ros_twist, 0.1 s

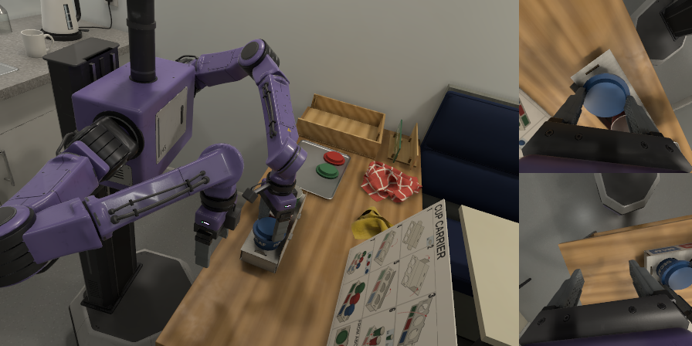R 348 -295 163, 0 0 -100, 13 99 0, 82. L 453 -130 108, 1 0 -100, -61 79 0, 71. Base. Camera 473 -804 739, -9 81 -58, 96 22 15

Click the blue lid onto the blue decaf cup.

right_twist: {linear: {x: 0.000, y: 0.000, z: 0.000}, angular: {x: 0.00, y: 0.00, z: 0.00}}
right_gripper: {position: 0.082}
left_twist: {linear: {x: 0.010, y: 0.000, z: 0.082}, angular: {x: 0.00, y: 0.00, z: 0.00}}
left_gripper: {position: 0.068}
cmd_vel: {linear: {x: 0.000, y: 0.000}, angular: {z: 0.00}}
